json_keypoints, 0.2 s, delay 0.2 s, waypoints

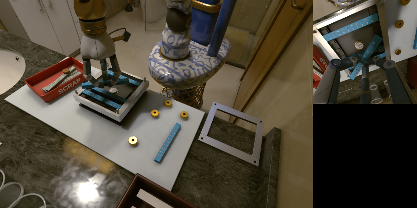R 515 58 115, 10 11 -99, 60 78 15, 16, tips 0 -20 147, 11 9 146, -12 8 145. Camera 722 414 481, -51 -39 -77, -65 76 4
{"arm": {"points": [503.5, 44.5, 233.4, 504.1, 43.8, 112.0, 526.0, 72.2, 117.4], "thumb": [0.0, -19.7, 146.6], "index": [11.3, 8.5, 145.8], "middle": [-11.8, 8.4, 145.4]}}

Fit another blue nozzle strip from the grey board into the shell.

{"arm": {"points": [474.1, 47.4, 212.5, 485.6, 49.8, 92.6, 506.8, 55.1, 96.8], "thumb": [0.0, -13.7, 144.0], "index": [8.3, 4.8, 144.0], "middle": [-8.9, 5.2, 143.6]}}
